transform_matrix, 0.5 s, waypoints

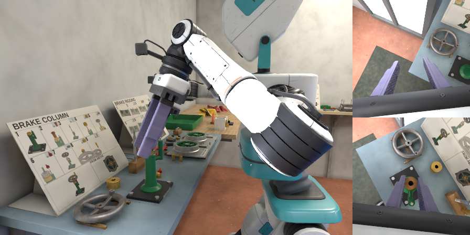R 447 150 989, 31 31 -90, 70 -71 0, 29. L 389 404 1060, 38 18 -91, 43 -90 0, 60. Camera 226 901 1219, 17 -97 -18, -99 -17 -1
right matrix: 0.640 0.702 0.314 0.447 0.627 -0.713 0.314 0.150 0.444 -0.004 -0.896 0.989; gripper: 0.029
left matrix: 0.816 0.433 0.382 0.389 0.393 -0.901 0.182 0.404 0.423 0.002 -0.906 1.060; gripper: 0.060

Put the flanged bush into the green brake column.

right matrix: 0.640 0.702 0.314 0.447 0.628 -0.713 0.314 0.150 0.444 -0.003 -0.896 0.987; gripper: 0.044
